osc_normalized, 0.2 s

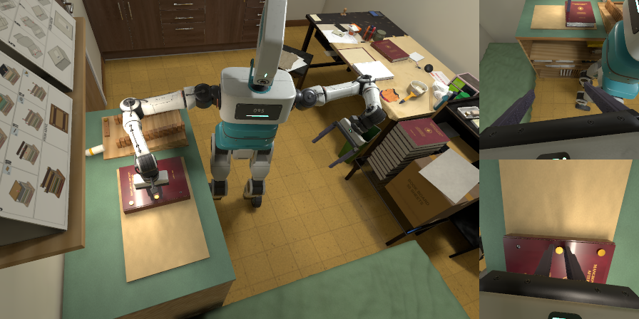R 407 -447 66, 0 0 -100, 16 -99 0, 27. L 307 293 258, 13 -58 -80, -93 -35 10, 128. Base. Camera 986 -248 1151, -58 14 -80, 8 99 12

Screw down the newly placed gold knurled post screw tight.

[0.000, 0.000, 0.000, -0.001, 0.000, 0.009, 0.99, 0.000, 0.000, 0.000, 0.000, 0.000, 0.000, -1.00, 0.000, 0.000, 0.000]
